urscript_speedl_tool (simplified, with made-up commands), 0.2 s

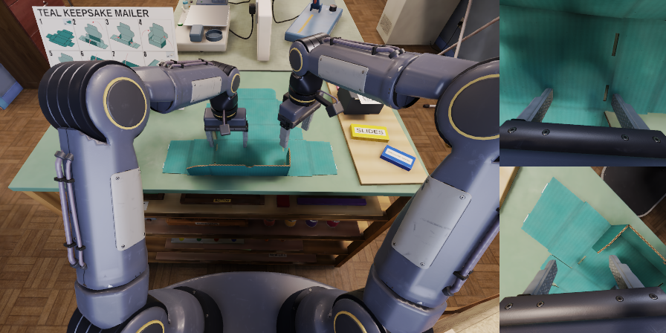R 122 483 453, 0 100 0, -72 0 -70, 80. L -66 562 490, 0 100 0, -100 0 1, 91. Base. Head 0 54. Camera 577, 0 81 58, 100 0 0

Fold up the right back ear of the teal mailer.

right: speedl(in_tool([-0.024, -0.041, 0.005, -0.01, 0.02, 0.70]), a=5)
right: rq_move(69)
left: speedl(in_tool([0.000, 0.000, 0.000, 0.00, 0.00, 0.00]), a=5)
left: rq_move(44)
set_base([0.000, 0.000, 0.00])
set_head([0.00, 0.00])
